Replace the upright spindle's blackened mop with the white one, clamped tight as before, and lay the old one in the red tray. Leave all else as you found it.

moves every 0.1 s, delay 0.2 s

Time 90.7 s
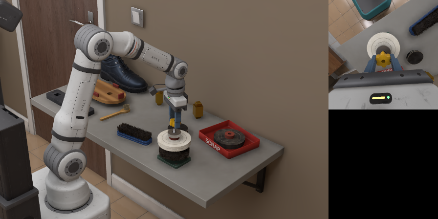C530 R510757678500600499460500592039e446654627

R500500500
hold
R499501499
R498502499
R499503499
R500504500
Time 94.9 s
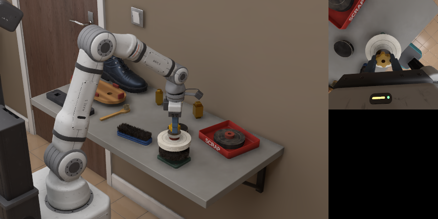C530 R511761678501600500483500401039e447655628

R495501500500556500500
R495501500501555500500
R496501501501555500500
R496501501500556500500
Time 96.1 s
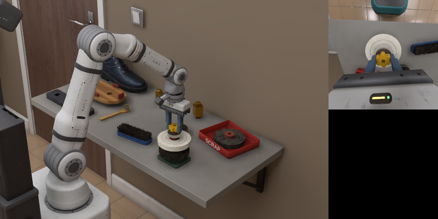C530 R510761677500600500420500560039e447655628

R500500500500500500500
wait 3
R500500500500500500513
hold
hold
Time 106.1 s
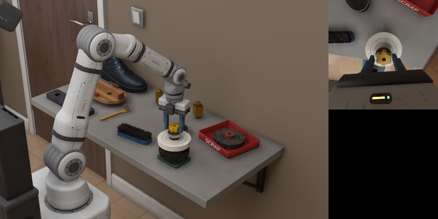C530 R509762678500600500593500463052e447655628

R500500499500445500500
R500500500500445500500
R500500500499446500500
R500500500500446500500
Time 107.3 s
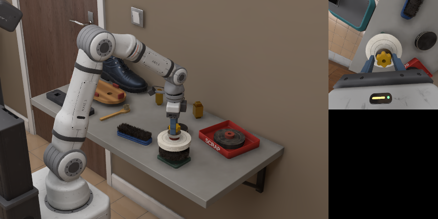C530 R509762677500600500511500599052e447655628

hold
hold
hold
R499500498499501500500
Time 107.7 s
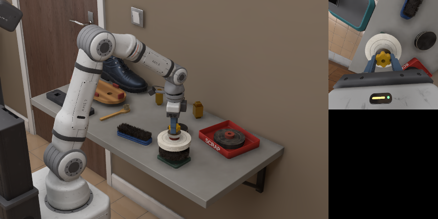C530 R509762678500600500512500599040e447655628

R499500498500518500500
R499500498500540500490
R499500498500552500500
R499500498500555500500
R499500498500555500500
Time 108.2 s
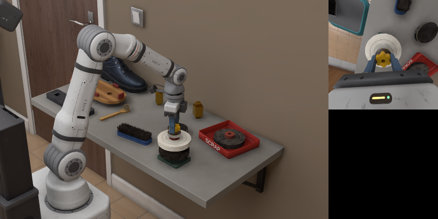C530 R510762678500600500538500592040e447655628

R499500497500555500500
R498500497500556500500
R498500497500556500500
R498500497500556500500
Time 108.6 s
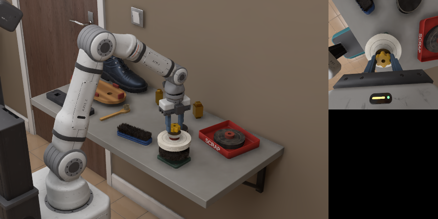C530 R510762678500600500593500538040e448655629

R497500497500556500500
R497500497500556500500
R497500497500555500500
R496500497500555500500
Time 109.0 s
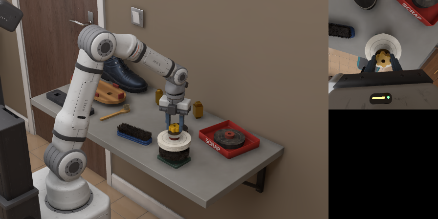C530 R510762678500600500591500459040e448655629

R496500497500556500500
R496500498500556500500
R496500498500555500500
R495500498500555500500
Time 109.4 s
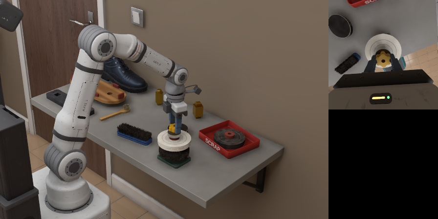C530 R510762678500600500533500406040e448655629

R495500499500556500500
R495500499500556500500
R496500499500555500500
R496500500500555500500
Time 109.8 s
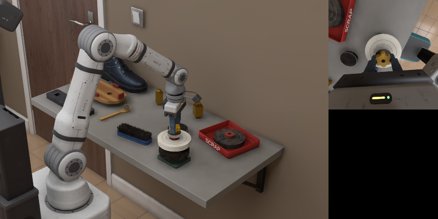C530 R510762678500600500455500411040e448655629

R496500500500556500500
R496500500500556500500
R497500500500555500500
R497500500500555500500
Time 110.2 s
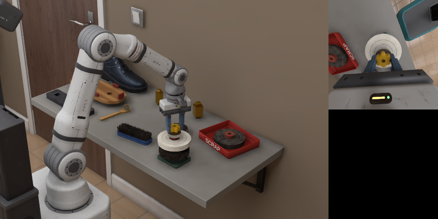C530 R510762677500600500404500471040e448655629

R498500500500554500500
R498500500500538500500
hold
R499500500500504500500
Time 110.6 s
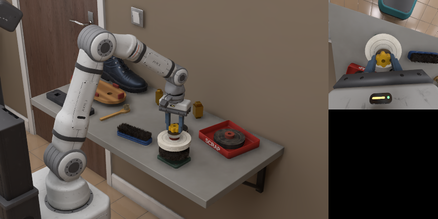C530 R510762677500600500412500548040e448655629

hold
hold
R499500500500500499512
hold
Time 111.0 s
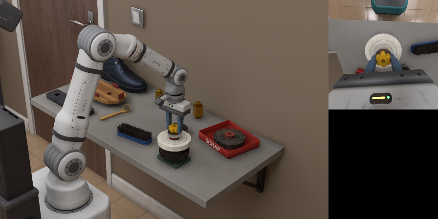C530 R510762677500600500420500560040e448655629

hold
hold
R500499500500499500500
R500499500500482500500
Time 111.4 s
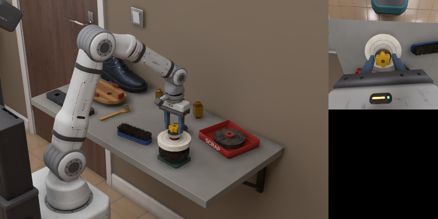C530 R509762677500600500420500560052e447655628

R500500500500461500500
R500500500500449500500
R500500500500446501500
R500500500500445501500
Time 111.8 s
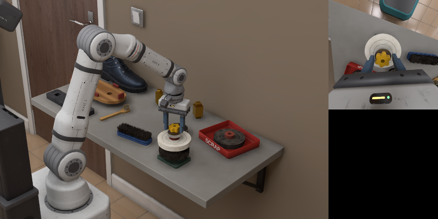C530 R509762677500600500404500526052e447655628

R500500500500445500500
R500500500500445500500
R499499500500445500500
R500500500500445500500
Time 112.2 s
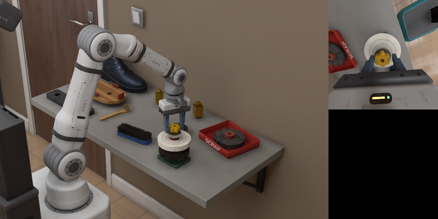C530 R509762678500600500414500449052e448655628

R500500500500446500500
R500500500500446500500
R500500500500445500500
R500500499500445500500
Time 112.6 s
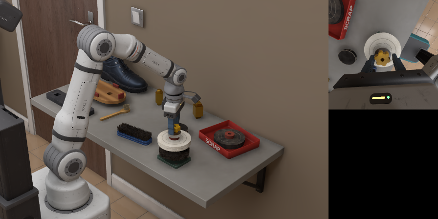C530 R509762678500600500477500403052e447655628

R500500499499445500500
R500499500499446500500
R500499501500446501500
R500500500500445501500
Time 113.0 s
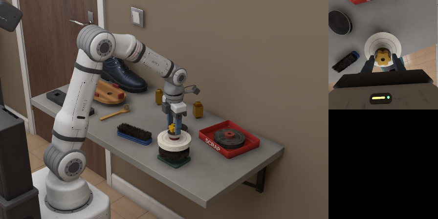C530 R509762677500600500555500417052e447655628

R500500499500445500500
R499500500500445500500
R500500500500446500500
R500500500500446500500
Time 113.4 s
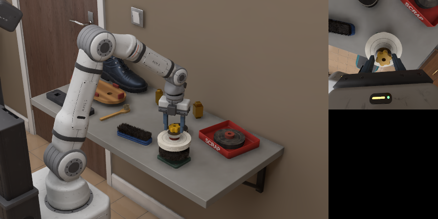C530 R509762677500600500598500482052e447655628

R500500500500445500500
R500499500500445500500
R500500500500445500500
R500500500500446500500
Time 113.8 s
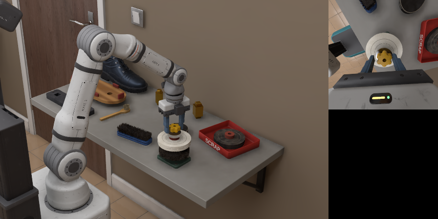C530 R509762677500600500581500558052e447655628

R500500500500447500500
R500500500500463500500
hold
R500499500500497500500
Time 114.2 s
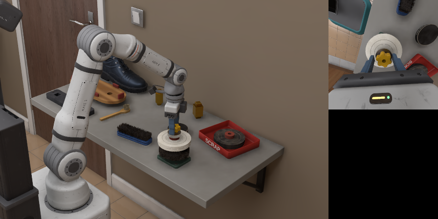C530 R509762678500600500518500598052e447655628

R500499500500500500481
hold
hold
hold
hold
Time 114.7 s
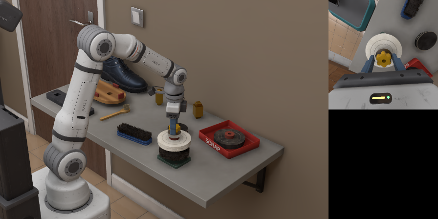C530 R509762678500600500512500599052e447655628

hold
hold
hold
R500500498500501500500
R500500498500518500500
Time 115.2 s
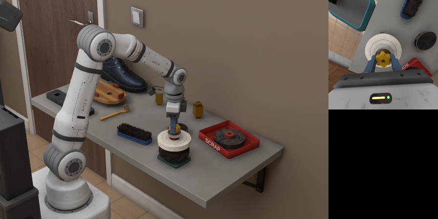C530 R509762678500600500512500599040e447655628

R500500498500540500500
R500500498500552500490
R500500498500555500500
R499500497500555500500
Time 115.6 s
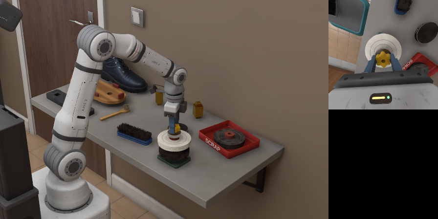C530 R509762678500600500538500592040e447655628

R499500497500555500500
R499500497500556500500
R498500496500556500500
R498500496500556500500
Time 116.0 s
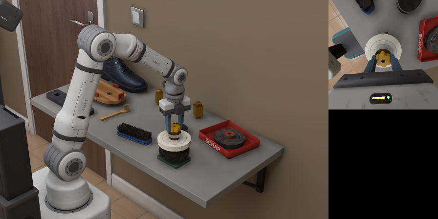C530 R510762678500600500593500538039e448655629

R497500496500555500500
R497500496500555500500
R496500496499556500500
R496500497499556500500
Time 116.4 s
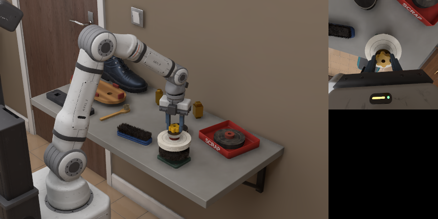C530 R510762678500600500591500459039e448655629

R496500497499556500500
R495500497500555500500
R495500498500555500500
R495500498500555500500
